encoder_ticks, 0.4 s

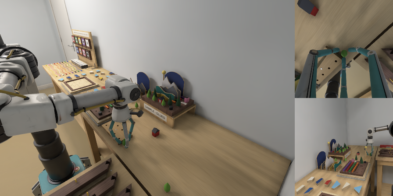R joints 92 108 -99 112 -94 82 -7, 283 -524 29, 0 0 -100, -98 -20 0, 34, tips 0 -24 199, 20 12 200, -20 11 199. Torso joints 375. Base. Camera 31 -996 554, 56 67 -48, 76 -65 -2
3089,3282,918,3327,979,2977,1968,34,0,-24,199,20,12,200,-20,11,199,375,0,0,2048

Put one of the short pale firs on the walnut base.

3089,3283,917,3328,978,2974,1968,25,0,-19,199,15,9,200,-16,9,199,375,0,0,2048
